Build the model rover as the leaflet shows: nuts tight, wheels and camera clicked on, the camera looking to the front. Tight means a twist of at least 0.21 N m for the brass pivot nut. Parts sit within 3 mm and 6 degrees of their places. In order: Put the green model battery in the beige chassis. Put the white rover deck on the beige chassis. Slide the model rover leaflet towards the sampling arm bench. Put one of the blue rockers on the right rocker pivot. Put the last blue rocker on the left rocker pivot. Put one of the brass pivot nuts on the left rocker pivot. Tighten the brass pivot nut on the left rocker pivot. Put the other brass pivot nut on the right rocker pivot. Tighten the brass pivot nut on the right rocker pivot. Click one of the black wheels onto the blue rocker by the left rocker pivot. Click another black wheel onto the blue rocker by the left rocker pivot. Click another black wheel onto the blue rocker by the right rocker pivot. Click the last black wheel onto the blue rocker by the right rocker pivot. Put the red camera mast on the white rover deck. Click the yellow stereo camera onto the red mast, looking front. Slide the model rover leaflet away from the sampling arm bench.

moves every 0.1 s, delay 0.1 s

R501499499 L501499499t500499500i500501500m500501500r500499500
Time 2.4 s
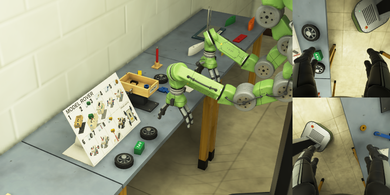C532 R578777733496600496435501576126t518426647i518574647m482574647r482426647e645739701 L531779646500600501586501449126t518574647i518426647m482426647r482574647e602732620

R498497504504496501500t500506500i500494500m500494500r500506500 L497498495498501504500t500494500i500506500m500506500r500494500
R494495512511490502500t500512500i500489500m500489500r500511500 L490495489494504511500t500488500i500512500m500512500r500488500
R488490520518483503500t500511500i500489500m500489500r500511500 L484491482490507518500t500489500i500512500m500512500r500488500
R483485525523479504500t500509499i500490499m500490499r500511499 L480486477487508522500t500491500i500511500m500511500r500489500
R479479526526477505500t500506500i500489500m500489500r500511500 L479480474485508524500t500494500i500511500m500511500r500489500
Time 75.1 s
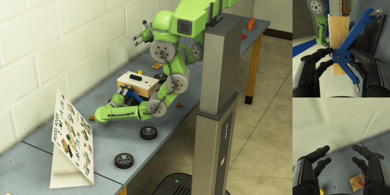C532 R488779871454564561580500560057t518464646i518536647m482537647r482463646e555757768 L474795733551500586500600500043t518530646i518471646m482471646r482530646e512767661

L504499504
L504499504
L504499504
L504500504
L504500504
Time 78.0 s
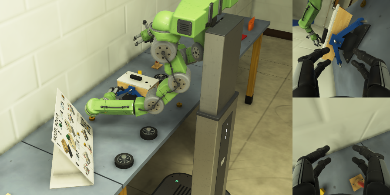C532 R488779871454564561580500560057t518464646i518536647m482537647r482463646e555757768 L462797725548531582522586454058t518537646i518463646m482463647r482537646e507763661

L475503492467486489500
L475503492468483491500
L475503492468481492500
L476503492469479493500
L476503493470477494500
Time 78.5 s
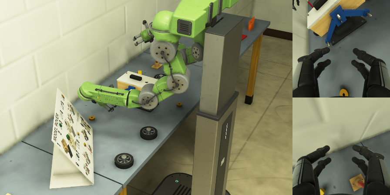C532 R488779871454564561580500560057t518464646i518536647m482537647r482463646e555757768 L449800720538567564552542426058t518537646i518463646m482463647r482537646e500757663

L476503493471476496500
L475503492472475498500
L476504492474473500500
L477505493474472502500
L477507493475471504500
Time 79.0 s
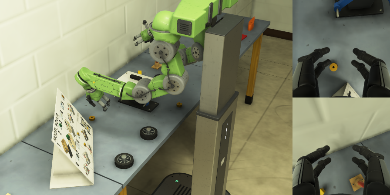C532 R488779871454564561580500560057t518464646i518536647m482537647r482463646e555757768 L435803716521591536584502446058t518537646i518463646m482463647r482537646e494752668

L478508494477471506500
L482510495481474507500
L488511496485478507500
L494513497490485505500
L499513499495493503500
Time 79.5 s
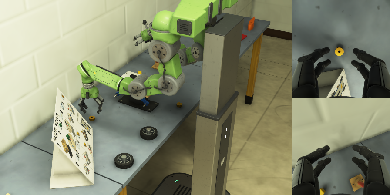C532 R488779871454564561580500560057t518464646i518536647m482537647r482463646e555757768 L424808712503600505600497492058t518537646i518463646m482463647r482537646e491751673

L501509499498498501500
hold
hold
L501500499
L501501499t500498501i500503500m500503500r500498501
L500508499t500492501i500508500m500508500r500492501
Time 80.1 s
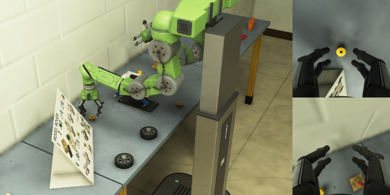C532 R488779871454564561580500560057t518464646i518536647m482537647r482463646e555757768 L423812712501600500600499498058t518537646i518463646m482463647r482537646e491752674

L500514499500500501500t500488500i500512500m500512500r500488500
L500516499t500498500i500502500m500502500r500498500
L501515499t500490497i500515496m500515496r500485496
L501512499t500497500i500502500m500503500r500498500
L501508499t500496500i500504500m500503500r500496500
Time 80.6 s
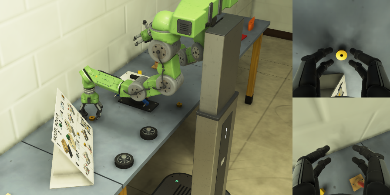C532 R488779871454564561580500560057t518464646i518536647m482537647r482463646e555757768 L423818712500600500600500498040t518528646i518472646m482473646r482528646e491754674

L501504500t500490498i500513497m500513497r500486497
Lt500500501i500500501m500499501r500500501
hold
L500499499
Lt500497500i500502501m500502501r500498501
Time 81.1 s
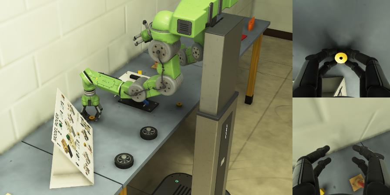C532 R488779871454564561580500560057t518464646i518536647m482537647r482463646e555757768 L423821712500600500600500498027t518522647i518479646m482479646r482520646e491755674

Lt500490500i500509500m500510500r500490500
Lt500492500i500507500m500507500r500494500
Lt500495499i500507498m500507498r500493498
Lt500498500i500502500m500503500r500497500
Li500501500m500501500r500499500
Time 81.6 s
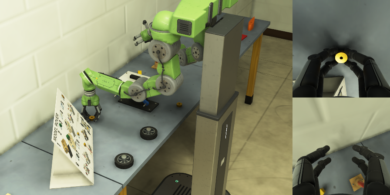C532 R488779871454564561580500560057t518464646i518536647m482537647r482463646e555757768 L423821712500600500600500498015t518515647i518484646m482485647r482515647e491755674

Lt500496499i500505499m500505499r500495499
Lm500505498r500495498
Lt500496498m500506498r500495498
hold
hold
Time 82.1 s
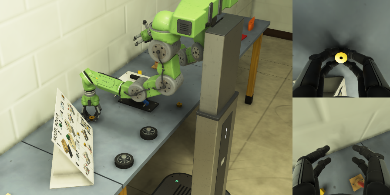C532 R488779871454564561580500560057t518464646i518536647m482537647r482463646e555757768 L423821712500600500600500498010t518513646i518487646m482487646r482513646e491755674

L501488499501499499500t500497499i500505498r500495498
L503478499503496498500m500505498
L508475500509488494500t500496499i500506498m500506498
L515479501515479488500m500507498r500494498
L520482501517475484500t500495498i500507497m500507497r500493497
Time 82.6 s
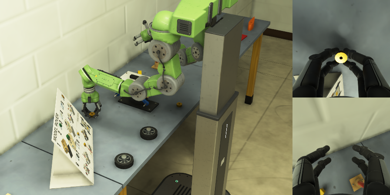C532 R488779871454564561580500560057t518464646i518536647m482537647r482463646e555757768 L425814712503600506600497506009t518512646i518487646m482488646r482512646e492752673

L522486502517475481500
L523488503517475479500r500493498
L524489503516475478500i500506498m500506498
L525490503514477476500
L526490503513478474500
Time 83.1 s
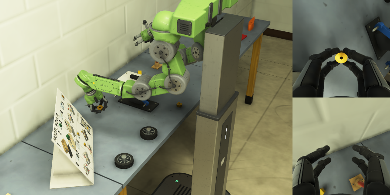C532 R488779871454564561580500560057t518464646i518536647m482537647r482463646e555757768 L436806715523588540582459541007t518511646i518488645m482489645r482512646e495747666

L525490503512480473500
L525491504512481471500
L525491504511483470500
L525491504510485469500
L525491504509487468500
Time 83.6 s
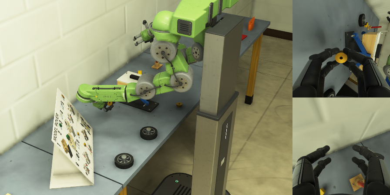C532 R488779871454564561580500560057t518464646i518536647m482537647r482463646e555757768 L450801718541561568534421550007t518511646i518488646m482489646r482511646e498744663

L525491505509489467500
L525491506508491466500
L525492506508493466500
L522493507507495470500
L518495508506497475500
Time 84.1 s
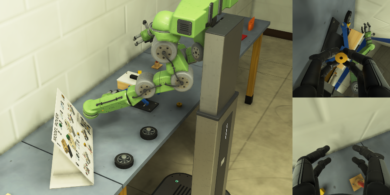C532 R488779871454564561580500560057t518464646i518536647m482537647r482463646e555757768 L463795721550522584473412539007t518511646i518488646m482489646r482511646e497741662

L514498509504499481500
L510500509503500487500
L506500506502500493500
hold
hold
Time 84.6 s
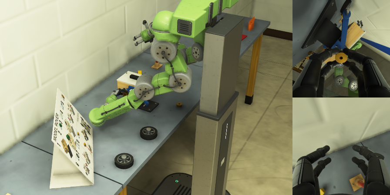C532 R488779871454564561580500560057t518464646i518536647m482537647r482463646e555757768 L469793726551500586446422532007t518511646i518488646m482489646r482511646e496745663

hold
L501499500
L503499503e503503500
L504499504e506505500
Re499501501 L504499504e507505500
Re500498500 L503499504e505504500
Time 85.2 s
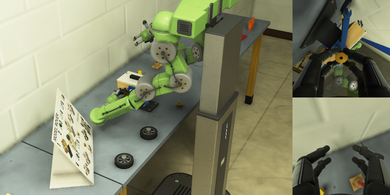C532 R488779871454564561580500560057t518464646i518536647m482537647r482463646e555758768 L470793727551500586446423532007t518511646i518488646m482489646r482511646e498746663

L504500504500500501500e505503501
Re500499500 L504500504e505503501
Re500499500 L504499504e504503500
Re500498500 L504499504e504503500
Re500498500 L504500504e504503500
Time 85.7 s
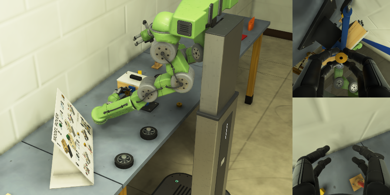C532 R488779871454564561580500560057t518464646i518536647m482537647r482463646e555757768 L471793730551500586446422532007t518511646i518488646m482489646r482511646e501748663

Re500498500 L503500505e503504501
L504500505e503503500
L504499504
L504499504t499497499i501507498m501506498r501494497
L503499504
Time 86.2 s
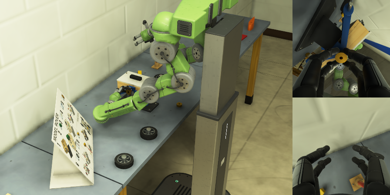C532 R488779871454564561580500560057t518464646i518536647m482537647r482463646e555756767 L473793733551500586446422532007t518511646i518488646m482489646r482511646e503749663

L503499504
L503500504
L503500502
hold
hold
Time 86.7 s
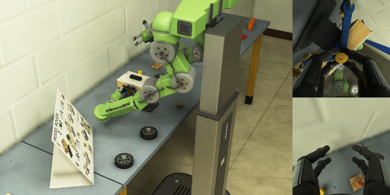C532 R488779871454564561580500560057t518464646i518536647m482537647r482463646e555756767 L474793734551500586446422532007t518512646i518489646m482489646r482511645e503749663

L502499501
hold
L502499501505500508500
L502499501511500518500
L501499501518500531500
L501499500525500542500i501506497m501505498r501494498
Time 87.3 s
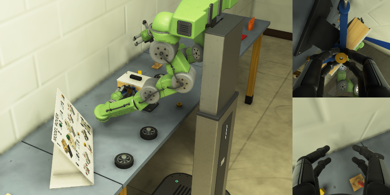C532 R488779871454564561580500560057t518464646i518536647m482537647r482463646e555756767 L474793735551500586456414526007t518511646i518489646m482489646r482511645e504750663

L501499500529500548500
L501500500530500550500
L501500500529500550500
L501499500529500549500
L501499500529500549500
